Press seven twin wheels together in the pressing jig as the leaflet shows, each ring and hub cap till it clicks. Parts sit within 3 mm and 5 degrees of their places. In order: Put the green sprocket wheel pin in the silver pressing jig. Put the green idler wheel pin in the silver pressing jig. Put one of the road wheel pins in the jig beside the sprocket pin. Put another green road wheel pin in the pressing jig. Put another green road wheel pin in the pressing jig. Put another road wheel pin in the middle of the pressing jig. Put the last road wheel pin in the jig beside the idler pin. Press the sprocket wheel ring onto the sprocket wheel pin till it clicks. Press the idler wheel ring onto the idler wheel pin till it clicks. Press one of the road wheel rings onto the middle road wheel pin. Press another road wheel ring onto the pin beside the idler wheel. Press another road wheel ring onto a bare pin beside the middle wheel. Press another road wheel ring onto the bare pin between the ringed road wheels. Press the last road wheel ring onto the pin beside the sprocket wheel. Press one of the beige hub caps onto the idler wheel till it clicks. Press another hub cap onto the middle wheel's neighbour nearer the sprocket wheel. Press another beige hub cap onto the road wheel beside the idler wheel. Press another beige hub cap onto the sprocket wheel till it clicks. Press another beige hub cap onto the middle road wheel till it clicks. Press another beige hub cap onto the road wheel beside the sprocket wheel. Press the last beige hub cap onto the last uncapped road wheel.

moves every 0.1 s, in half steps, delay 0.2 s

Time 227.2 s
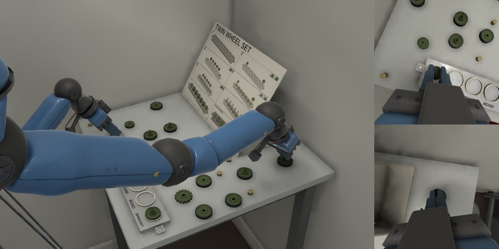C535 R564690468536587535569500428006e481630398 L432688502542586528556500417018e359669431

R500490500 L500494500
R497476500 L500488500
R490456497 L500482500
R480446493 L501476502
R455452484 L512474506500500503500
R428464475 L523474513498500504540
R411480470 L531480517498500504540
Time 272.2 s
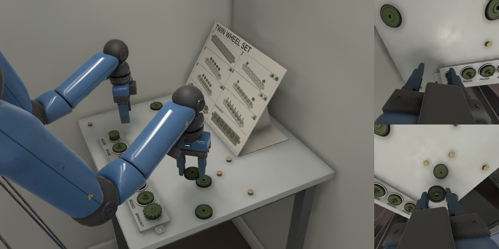C535 R490679442501600500596499472045e444635378 L441681517500600500507500400061e385640460

R397502544 L534498554502486499500
R399502542 L536500553502486499500
R410502537 L535500552500486500500
R423504531 L534500554500486500500
R438508525 L534502554502486499500
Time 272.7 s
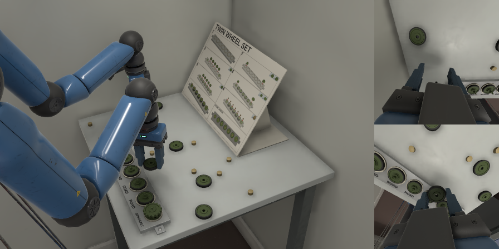C535 R462680453501600500596499472045e435637380 L451681532500600499521499402061e396635472

R453510518 L535504552502484499500
R471512512 L530506545502484499500
R485514507 L525510539501486502500
R494512502 L519514528501488502500
R500506500 L513516517502492499500
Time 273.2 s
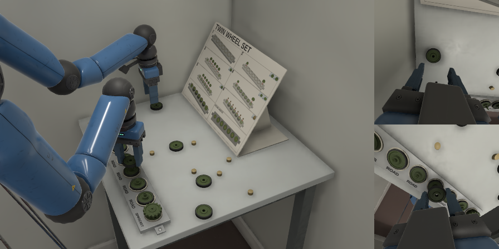C535 R449683459500600500596500472045e430637382 L459683546500600499535500406061e406625485

L507514510502496499500
R499502498 L502512503
L500506500
R500500500 L500502500
hold
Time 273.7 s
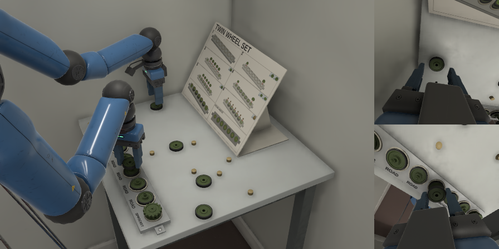C535 R448684459500600500596500472045e430637382 L462687549500600500540500408061e410621489

hold
hold
R498504501 L499512498
R498508501 L499526498
R498508501 L500532500
R500508500 L500528500
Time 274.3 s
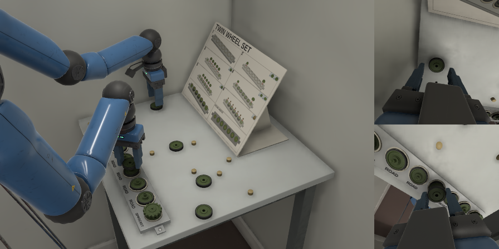C535 R448685459500600500596500472045e430637382 L462689549500600500540500408061e410621489

R500510500 L500520500
R500510500 L500510500
R500508500 L500504500
hold
hold
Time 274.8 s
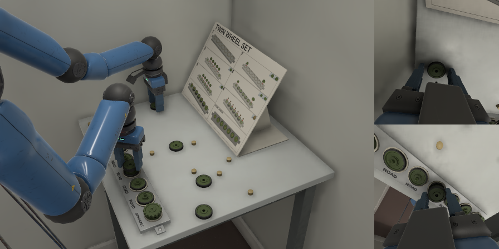C535 R448686459500600500596500472045e430637382 L462695549500600500540500408061e411619490

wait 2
R500502500 L500502500500500500460
R500498500 L500502500500500500460
R500496500 L500502500500500500460
R500494500
L499498498500500500460
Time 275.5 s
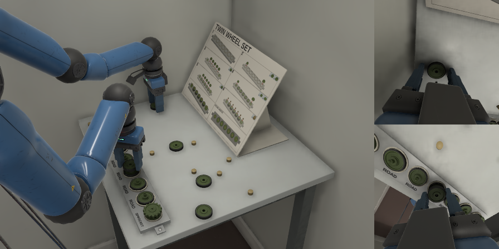C535 R448686459500600500596500472045e430637382 L462695549500600500540500408061e411619490

L499498498500500500490
L500500500500500500490
R500498500 L500500500500500500490
hold
hold
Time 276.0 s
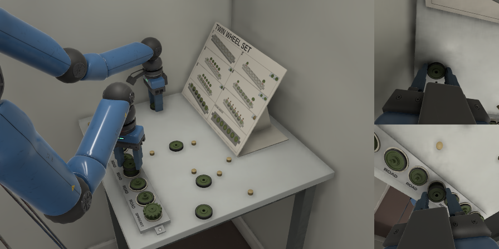C535 R448686459500600500596500472045e430637382 L462695549500600500540500408045e411619490

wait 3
R499502498
R499506498
R499508498
R500508500
R500506500
hold
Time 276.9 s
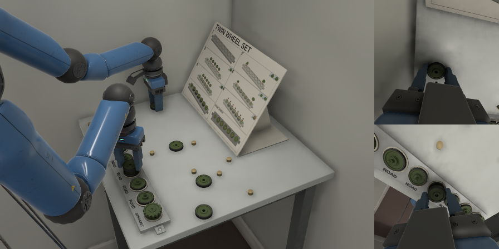C535 R448687459500600500596500472045e430637382 L462695549500600500540500408045e411619490

hold
R500506500
R500512500
R499514498
R499518498
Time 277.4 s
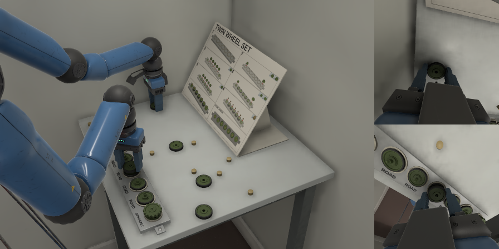C535 R448688459500600500596500472045e430637382 L462695549500600500540500408045e411619490

R499520498
R499522498
hold
R499518498498500501510
R499512498
R499504498
R499502498
